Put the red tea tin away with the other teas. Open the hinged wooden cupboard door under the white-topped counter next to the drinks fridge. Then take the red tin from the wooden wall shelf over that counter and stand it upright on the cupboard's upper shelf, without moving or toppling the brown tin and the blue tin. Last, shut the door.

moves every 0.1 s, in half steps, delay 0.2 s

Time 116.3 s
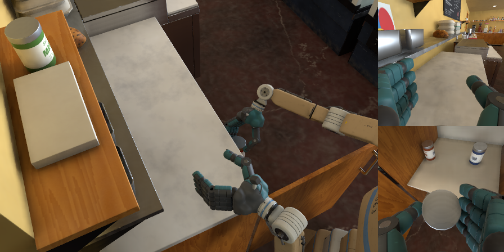C556 R544855463454569443429511570072t500450680i543548684m514548684r486548684l457548684e644803455 L511742372429510569570500572109t500569680i543434684m514434684r486434684l457434684e577813304

R440562453507508501500
R438552448509508501500
R434544445509508501500
R438534443509508501500
R443524443510508498500
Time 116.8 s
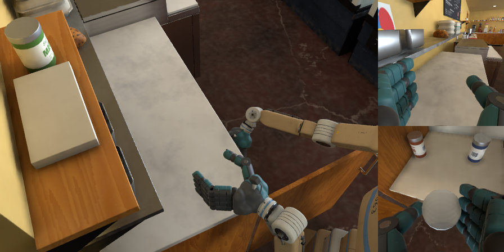C556 R526878449449570450434505575072t500450680i543548684m514548684r486548684l457548684e627805440 L510743372429511569570500572109t500569680i543434684m514434684r486434684l457434684e577813305

R453516448510506498500
R462508455508504499500
R482502471
hold
hold
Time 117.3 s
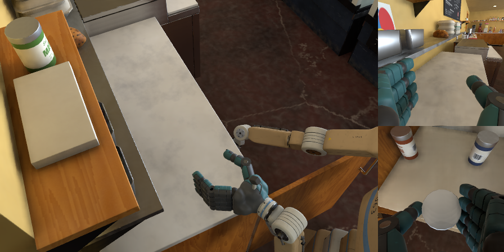C556 R512886436448574457437501578072t500450680i543548684m514548684r486548684l457548684e615800431 L510743372429510569570500572109t500569680i543434684m514434684r486434684l457434684e577813305

hold
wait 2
L501498497
L501498497
L501498497
hold
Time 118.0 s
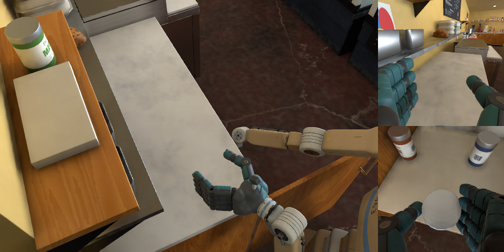C556 R512886436448574458438500578072t500450680i543548684m514548684r486548684l457548684e615801431 L510743372429510569570500572109t500569680i543434684m514434684r486434684l457434684e577813305

hold
R495502487502512499500
R483514479503522497500
R478518472502524495500
R477512475501522497500
R484508476502520499500 L501496497
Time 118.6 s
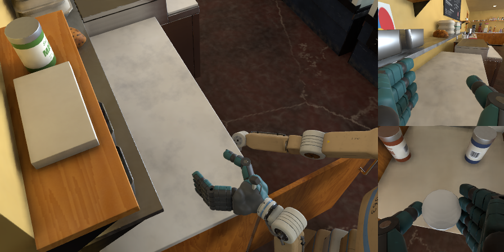C556 R508890434445576465448501585072t500450680i543548684m514548684r486548684l457548684e613801427 L510743372429510569570500572109t500569680i543434684m514434684r486434684l457434684e577813305

R489504479502516499500
R495500483502512499500e489498483
R500500483502510499500e497506486
R506500487500506500500
hold
